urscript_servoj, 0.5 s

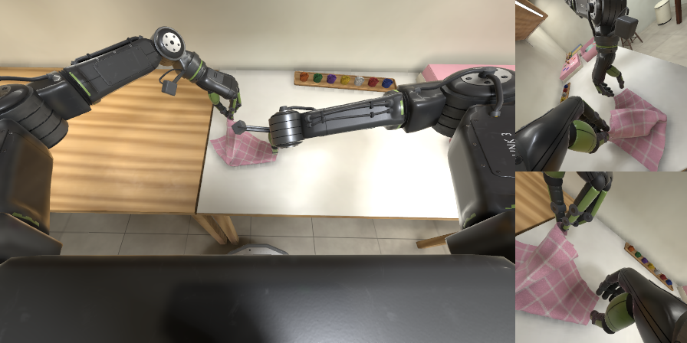R joints 82 25 -108 112 39 -80 104, 458 -55 44, -2 -1 -100, 99 -10 -2, 28, tips 15 25 124, 21 69 125, 4 69 125, -13 69 122, -27 71 109. L joints 77 33 -84 74 117 -62 -63, 528 82 105, 0 -8 -100, 5 100 -8, 0, tips 14 -39 124, 22 -51 126, 4 -45 123, -13 -47 122, -28 -49 109. Torso joints 398. Base. Head 0 62. Camera 88 0 568, 47 0 -88, 0 -100 0
servoj([1.4392, 0.4418, -1.8793, 1.9466, 0.6825, -1.3934, 1.8101]) # right
rq_move(180) # right
set_thumb([0.015, 0.025, 0.124]) # right
set_index([0.021, 0.069, 0.125]) # right
set_middle([0.004, 0.069, 0.125]) # right
set_ring([-0.013, 0.069, 0.122]) # right
set_little([-0.027, 0.071, 0.109]) # right
servoj([1.3513, 0.5765, -1.4734, 1.2830, 2.0359, -1.0891, -1.1010]) # left
rq_move(255) # left
set_thumb([0.014, -0.039, 0.124]) # left
set_index([0.022, -0.051, 0.126]) # left
set_middle([0.004, -0.045, 0.123]) # left
set_ring([-0.013, -0.047, 0.122]) # left
set_little([-0.028, -0.049, 0.109]) # left
set_torso([0.398])
set_base([0.000, 0.000, 0.0000])
set_head([-0.0017, 1.0804])

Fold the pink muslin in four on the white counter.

servoj([1.4365, 0.4475, -1.8812, 1.9449, 0.6780, -1.3875, 1.8072]) # right
rq_move(179) # right
set_thumb([0.015, 0.025, 0.125]) # right
set_index([0.021, 0.068, 0.126]) # right
set_little([-0.028, 0.070, 0.109]) # right
servoj([1.3512, 0.5727, -1.4737, 1.2821, 2.0342, -1.0875, -1.0983]) # left
set_thumb([0.017, -0.057, 0.118]) # left
set_index([0.020, -0.039, 0.122]) # left
set_middle([0.004, -0.044, 0.123]) # left
set_little([-0.028, -0.050, 0.109]) # left
set_base([0.000, 0.000, -0.0001])
